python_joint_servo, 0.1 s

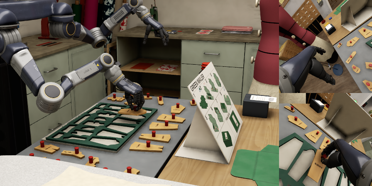R joints 7 51 -71 88 15 -80 62, 517 64 79, 6 8 -100, 99 13 7, 7, tips 15 34 125, 24 56 126, 6 56 126, -10 41 63, -21 39 57. L joints 80 76 -47 85 72 -93 -7, 458 502 289, 0 0 -100, -100 0 0, 96, tips 15 12 123, 23 -106 124, 6 -106 125, -10 -40 66, -21 -39 60. Torso joints 549. Base. Camera 1099 -1389 612, -35 89 -29, 93 36 -1
right.servo_j([0.130, 0.887, -1.241, 1.542, 0.263, -1.393, 1.081])
right.gripper.move(0.007)
right.move_thumb(0.015, 0.034, 0.125)
right.move_index(0.024, 0.056, 0.126)
right.move_middle(0.006, 0.056, 0.126)
right.move_ring(-0.010, 0.041, 0.063)
right.move_little(-0.021, 0.039, 0.057)
left.servo_j([1.397, 1.320, -0.822, 1.476, 1.260, -1.617, -0.130])
left.gripper.move(0.096)
left.move_thumb(0.015, 0.012, 0.123)
left.move_index(0.023, -0.106, 0.124)
left.move_middle(0.006, -0.106, 0.125)
left.move_ring(-0.010, -0.040, 0.066)
left.move_little(-0.021, -0.039, 0.060)
torso.move(0.549)
base.move(0.000, 0.000, 0.000)

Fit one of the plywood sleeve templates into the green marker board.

right.servo_j([0.034, 0.862, -1.254, 1.507, 0.192, -1.368, 1.175])
right.gripper.move(0.000)
right.move_thumb(0.017, 0.038, 0.124)
right.move_index(0.023, 0.054, 0.125)
right.move_middle(0.006, 0.055, 0.125)
right.move_ring(-0.010, 0.041, 0.062)
right.move_little(-0.021, 0.040, 0.057)
left.servo_j([1.396, 1.320, -0.822, 1.477, 1.260, -1.618, -0.129])
left.move_little(-0.021, -0.040, 0.061)
